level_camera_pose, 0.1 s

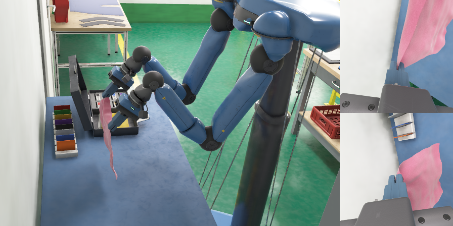R -201 777 1459, -62 78 -14, 76 63 17, 2. L -146 777 1227, -61 78 -14, 76 63 18, 2. Base. Camera 1102, 4 50 87, 100 -8 0
R450694615438578486576563517002 L463694557439578486576563518002 B500500500

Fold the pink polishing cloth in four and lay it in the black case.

R443696614439578486576563517003 L457696556440578486576562518003
